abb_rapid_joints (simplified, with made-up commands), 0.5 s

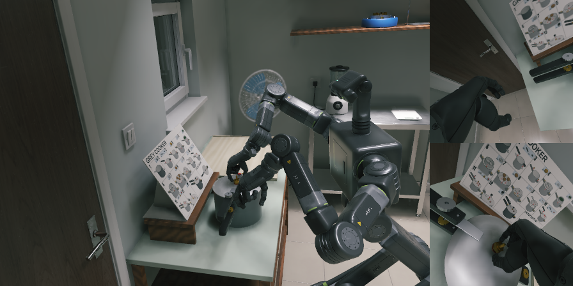R joints 125 32 -118 115 72 -74 100, 486 -121 185, -1 -1 -100, 97 -25 -1, 20, tips 15 22 124, 15 71 125, 6 44 74, -10 40 66, -22 39 60. L joints 78 49 -34 116 64 -113 47, 460 261 304, -1 0 -100, -100 -2 1, 44, tips 15 -17 124, 24 -76 125, 6 -77 126, -10 -41 66, -21 -39 60. Torso joints 258. Base. Camera 546 1216 911, 2 -93 -38, -100 1 -7
T_ROB_R: MoveAbsJ [124.8,31.6,-117.7,115.2,71.6,-73.8,100.1], v10, fine, tool0;
T_ROB_R: g_MoveTo 19.9;
T_ROB_R: Set_thumb [15.4,22.2,123.9];
T_ROB_R: Set_index [14.9,70.6,125.1];
T_ROB_R: Set_middle [6.4,43.6,73.7];
T_ROB_R: Set_ring [-9.9,40.0,65.8];
T_ROB_R: Set_little [-21.6,39.2,59.7];
T_ROB_L: MoveAbsJ [78.0,49.1,-34.4,116.4,64.0,-112.7,46.8], v10, fine, tool0;
T_ROB_L: g_MoveTo 44.2;
T_ROB_L: Set_thumb [14.8,-17.2,124.3];
T_ROB_L: Set_index [23.8,-76.3,125.2];
T_ROB_L: Set_middle [6.1,-76.6,125.6];
T_ROB_L: Set_ring [-9.9,-40.5,66.1];
T_ROB_L: Set_little [-21.4,-39.1,59.5];
Set_torso [258.2];
Set_base [0.0,0.0,0.0];

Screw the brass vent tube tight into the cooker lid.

T_ROB_R: MoveAbsJ [121.7,45.5,-116.5,111.9,86.7,-44.8,32.1], v150, fine, tool0;
T_ROB_R: g_MoveTo 20.2;
T_ROB_R: Set_thumb [15.9,22.2,123.8];
T_ROB_R: Set_index [14.7,70.2,125.0];
T_ROB_R: Set_middle [6.1,43.9,74.1];
T_ROB_R: Set_ring [-9.9,39.9,65.8];
T_ROB_R: Set_little [-21.4,39.2,59.8];
T_ROB_L: MoveAbsJ [78.0,49.1,-34.5,116.4,63.9,-112.7,46.7], v10, fine, tool0;
T_ROB_L: g_MoveTo 43.9;
T_ROB_L: Set_thumb [14.9,-17.6,124.3];
T_ROB_L: Set_index [23.8,-75.9,125.1];
T_ROB_L: Set_middle [6.1,-76.0,125.6];
T_ROB_L: Set_ring [-9.9,-40.5,66.4];
T_ROB_L: Set_little [-21.5,-39.1,59.9];
Set_base [0.0,0.1,0.0];
